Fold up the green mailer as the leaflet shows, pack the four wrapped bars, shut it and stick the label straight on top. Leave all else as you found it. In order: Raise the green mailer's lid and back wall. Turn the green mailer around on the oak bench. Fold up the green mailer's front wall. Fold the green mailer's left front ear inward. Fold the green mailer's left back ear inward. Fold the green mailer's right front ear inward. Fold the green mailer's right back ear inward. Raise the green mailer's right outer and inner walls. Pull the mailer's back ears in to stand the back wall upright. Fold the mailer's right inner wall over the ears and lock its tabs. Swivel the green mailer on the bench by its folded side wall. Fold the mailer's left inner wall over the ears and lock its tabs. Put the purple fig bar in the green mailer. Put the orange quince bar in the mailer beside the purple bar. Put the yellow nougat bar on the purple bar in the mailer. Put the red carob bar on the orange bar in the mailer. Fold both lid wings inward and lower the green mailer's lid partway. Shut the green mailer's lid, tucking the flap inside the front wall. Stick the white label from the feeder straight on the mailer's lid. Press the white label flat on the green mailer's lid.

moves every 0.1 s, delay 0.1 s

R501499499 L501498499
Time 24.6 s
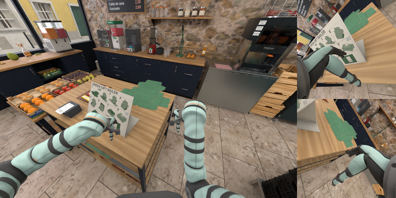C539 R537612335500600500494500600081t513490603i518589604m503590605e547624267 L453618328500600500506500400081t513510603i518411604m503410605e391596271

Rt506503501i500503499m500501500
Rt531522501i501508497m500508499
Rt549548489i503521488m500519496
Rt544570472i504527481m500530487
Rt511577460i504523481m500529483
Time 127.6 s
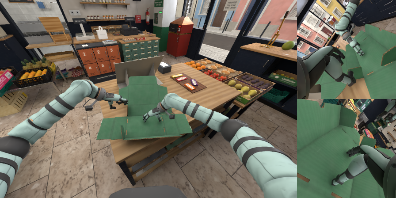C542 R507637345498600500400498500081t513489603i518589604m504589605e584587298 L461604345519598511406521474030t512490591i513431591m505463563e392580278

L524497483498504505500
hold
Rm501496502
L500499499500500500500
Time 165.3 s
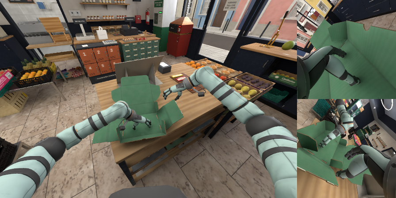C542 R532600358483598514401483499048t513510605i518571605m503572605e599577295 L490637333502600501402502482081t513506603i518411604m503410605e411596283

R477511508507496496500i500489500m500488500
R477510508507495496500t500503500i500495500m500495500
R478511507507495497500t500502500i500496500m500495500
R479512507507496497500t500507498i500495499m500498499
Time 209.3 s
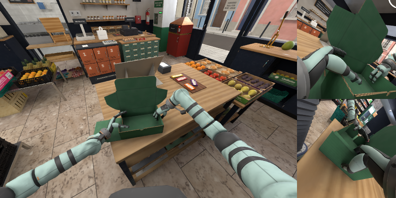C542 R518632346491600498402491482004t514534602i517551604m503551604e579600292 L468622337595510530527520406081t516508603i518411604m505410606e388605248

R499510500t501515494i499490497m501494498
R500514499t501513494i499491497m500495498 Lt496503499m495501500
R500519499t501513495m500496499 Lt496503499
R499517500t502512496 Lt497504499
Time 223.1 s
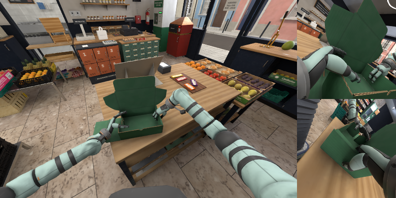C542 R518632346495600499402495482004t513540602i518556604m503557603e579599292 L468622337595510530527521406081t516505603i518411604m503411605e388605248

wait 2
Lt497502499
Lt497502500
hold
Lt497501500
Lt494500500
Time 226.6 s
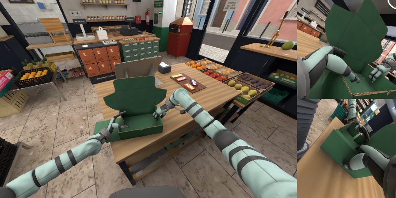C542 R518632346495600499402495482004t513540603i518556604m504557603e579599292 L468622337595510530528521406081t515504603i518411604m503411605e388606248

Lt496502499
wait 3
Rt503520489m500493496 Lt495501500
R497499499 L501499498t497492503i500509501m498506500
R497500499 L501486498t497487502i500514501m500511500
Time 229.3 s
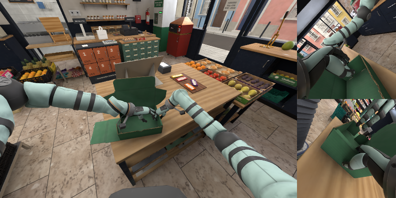C542 R518633346494600499402494482003t513541603i517556604m503557602e580599291 L505611329533594506410533472031t513482604i518439605m503439605e414537297

L521511500499499509500
L509505499
L501500499500500501500
hold
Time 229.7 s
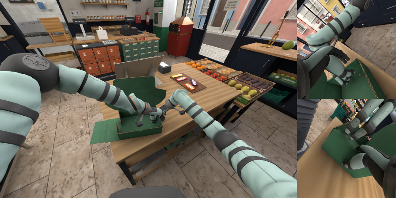C542 R517633346494600499402494482003t513541603i517557604m503557603e579599291 L514616330518598503406518471031t513482604i518439605m503439605e433529300

hold
hold
L495499500501500500500
L491499499502500500500
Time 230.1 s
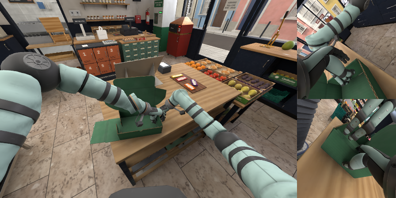C542 R518633346494600499402494482003t513541603i517557604m503557603e580599291 L514616330517598503406517471031t513482604i518439605m503439605e434529300

L493502499502500500500
L497505500
L500506499
Rt503521489m500489495 L500506499
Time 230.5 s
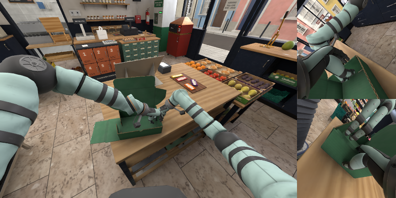C542 R518633346494600499402494482003t513541603i517557604m503557603e580599291 L512617330517598505406518471031t513482604i518439605m503439605e431531300

L500506499
L500508499
L500510500
L499511500
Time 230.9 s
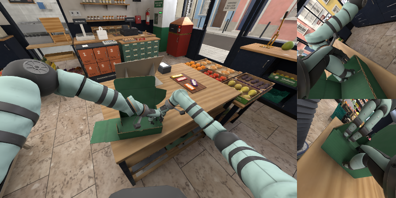C542 R518633346494600499402494482003t512541603i517556604m503557602e580599292 L512618330518598506406519471031t513482604i517439605m503440605e431533301

L499511500
hold
Li500503501
Lm501499500
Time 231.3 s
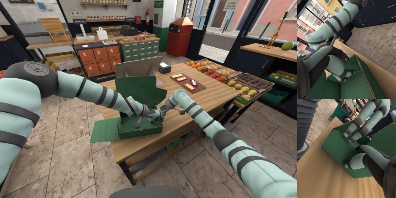C542 R518633346495600499402494482003t512540603i517556604m502557602e580599292 L512619331519598506406520471032t513482604i518437605m503439605e430534302

L499511499i500504501
R500503500 L499512499i500505501
R500504500 L498513499i500506501
L498514499i500508500m499500500
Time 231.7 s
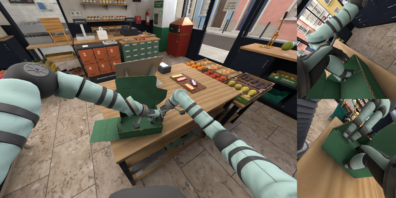C542 R518633346494600499402494482003t512540603i517556604m502557602e579599292 L512619331520598506406521471033t513482604i518435606m504439605e429535302

L498513499m499498502
L499514499i500510499m499497502
Li500511499m499497503
Li500512499m499496502
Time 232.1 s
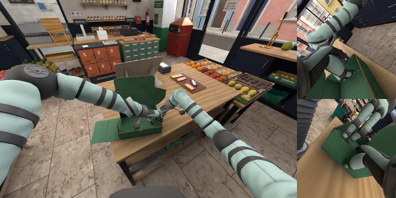C542 R518634347494600499402494482003t512540603i517556604m502557602e579599293 L512619331520598506407521471032t513482604i518434606m503441604e429536302

Li500513499m499495502
Li500514498
Rt503516492i501488497m501492497 Li499515498m500494502
Rt502512494i501492498m501495498 Li499516498m500493503
Rt502509496i501494499m501497499 Li499517498
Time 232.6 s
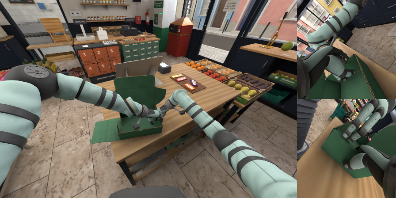C542 R518633347494600499402494482003t512540603i517556604m502557602e579599293 L512619331520598506407521471032t513482604i518434606m503442604e428536302

Rt502507497i501496499m501498500 Lm500492503
Rt501506498i501497499 Li499518497m500491503
Rt501505498i500498499m500499500 Li499519497m500490503
Rt501504499i500498500 Li499520496m500489503
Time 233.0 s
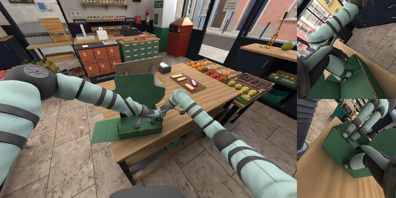C542 R518634347494600499402494482005t513540603i518557604m503558603e579599293 L512619331520598506407521471032t513482604i518434606m503442605e428536302

Rt501504499m500499500 Li499521496
Ri500498500 Lm500488503
Li499522495m500487503
Li499523495m500486503
L498510499
R500501500 L498504499i499524494m500485503
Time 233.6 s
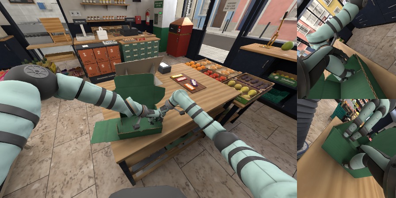C542 R518634346494600499402494482006t512540604i518558605m503558603e579600292 L512619331520598506407521471031t513482604i518435606m503442605e428536302

L499498499i499525494m500485503
L499493499i499526493m500484502
Rt501503499 L500490499499502506500i499526493m500483503
L502493500497505511500i500504499m500491501
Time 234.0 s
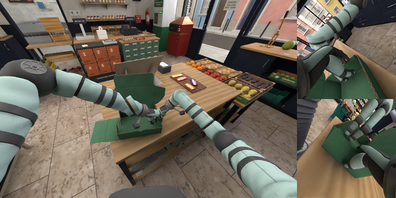C542 R518634345494600499402494482006t513540603i518559605m503559603e579599291 L511617330518598505406519471028t513482604i517449604m503435607e429532300

L503493502497507514500i501485504m500507499
L503493502497507515500i501481505m500511498
L502494501498505512500m500511498
Li500493501
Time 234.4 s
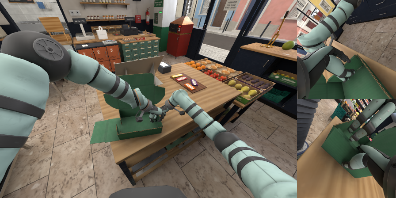C542 R518634345494600499402494482006t513540604i518558605m503559603e579600291 L512615331500600500402500480030t513482604i518446604m503433607e451518296

hold
hold
hold
hold
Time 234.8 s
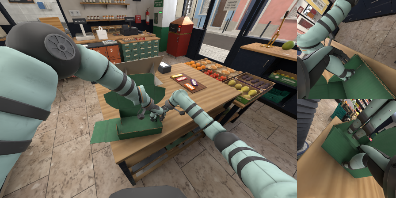C542 R518634345495600499402494482006t513539604i518558605m503558603e579600291 L512615331495600499402495481031t513482604i518439605m504439605e456516294

hold
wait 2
L498502499
L499505499
L499507499
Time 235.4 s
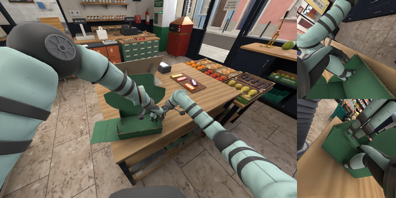C542 R518634345494600499402494482006t513539604i518558605m503558603e579600291 L512615331495600500402495481031t513482604i518439605m504439605e456516294

L499507498
L499506498
L499508499
L499510499i500497501m500497501
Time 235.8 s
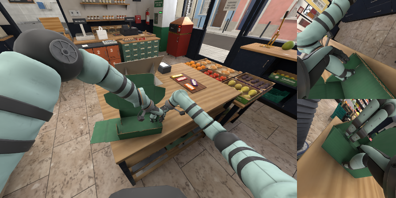C542 R518634345495600499402494482006t513539604i518558605m503558603e579600291 L512617331496600500402496481029t513482604i517441605m503441605e455518296

L499511499499500501500
Li500494501m500495503
Li501493502
Li501492502m500494504
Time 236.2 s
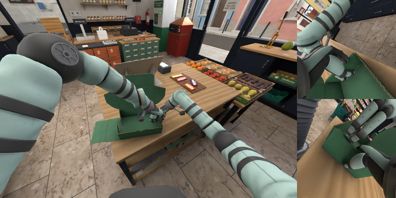C542 R518634346495600499402495482006t513539604i518558605m503559603e579600292 L512618332497600500402497481027t513482604i517444604m504442603e455520297

Li501491501m499493504
Li500491501m499493504
Li500490501m499493505
Lm499493505
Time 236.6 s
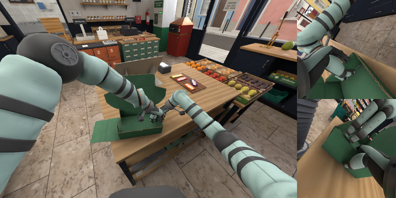C542 R518634346495600499402495482006t513539604i518558605m503558603e579600292 L512618332497600500402497481028t513482604i518442605m504441603e454520297

Rm500499500 Li501490501m499493505
Rt501505498
Rt501503499i500499500 L499510499
Rt500501500i500501500m500501500 L500508499i500496500
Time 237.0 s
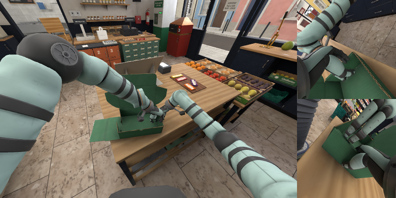C542 R518634346495600499402495482007t513539604i518558605m503558603e579600292 L512618332497600500402497481030t513482604i518439605m504440605e454520297

Rt500500499 Li499504500
R497497498t500499500i500502500m500502500 Li499506499
R495496498t500499499i500503500m500503500 Li500506499m500499500
R495496498500499500500t500498500i500504500m500503500 Lm500499499
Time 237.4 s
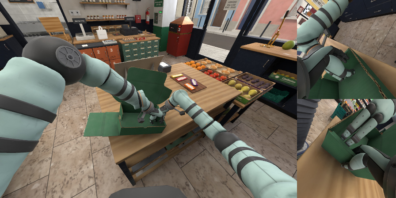C542 R518634345495600499402494482009t513537604i518558605m503559603e579600291 L512621331496600499402496481035t513482604i518434606m503435608e455521296

R496496499t500490500i500508501m500508501 L500498498m500500499
R496496499t500476499i500513501m500514502 L500494499m501500498
R496497498t500471498i500517500m500518501 L499488499m501501498
Rt500478500m500515501 L499482499m500503498
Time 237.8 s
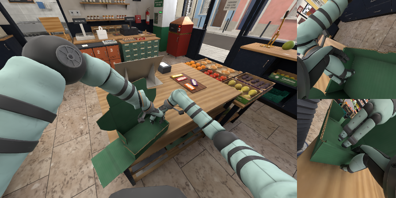C542 R516633345494600499402494481028t513526605i518567606m503567605e578599291 L512620331495600499402495481033t513483604i518439605m503436607e456520296

Rt500489500i499506500m500507500 L494481499501499497500
Ri499500500m500501500 L482483500502496489500m500502500
Ri500497500m500497500 L471486501503494483500
Ri500496500m500496500 L465487502504493481500
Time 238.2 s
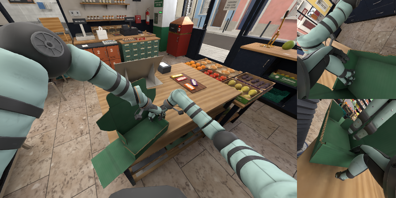C542 R515633345494600499402494481062t513505604i518579605m503581605e578599292 L510614331499600500402499480031t513482604i518439605m503438605e445516296

Ri500496500m500496500 L470489501504494484500
Rm500496500 L484494500
Rm500496500 L497498499501500498500
R503499499
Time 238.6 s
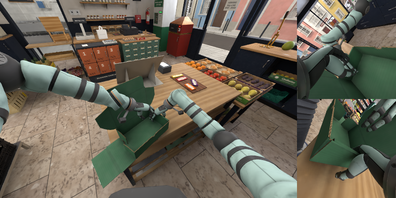C542 R516633345495600499402495481057t513505604i518574605m503576605e579599291 L499609332523597507407524472031t513482604i518439605m504439605e419526295

hold
hold
hold
R498498498 L498498499
